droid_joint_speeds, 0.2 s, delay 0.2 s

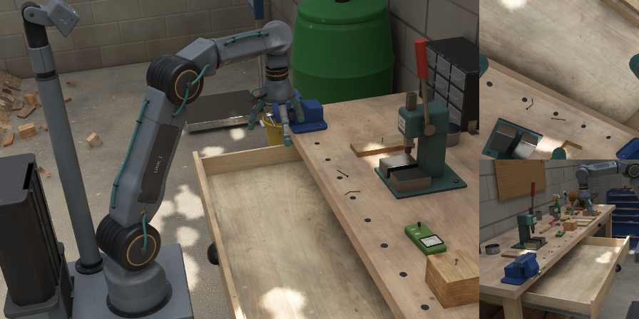R joints -30 23 72 -32 102 -92, 497 255 1139, 0 0 -100, 0 100 0, 142, tips 0 -82 147, 71 41 147, -71 41 147. Torso joints 473. Camera 163 -1235 1903, 13 86 -49, 98 -19 -8

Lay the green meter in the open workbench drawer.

[0.14, 0.04, 0.04, 0.08, -0.15, 0.11, 0.13, 0.000, 0.055, 0.000, -0.045, -0.030, 0.000, 0.045, -0.030, 0.000, 0.000]
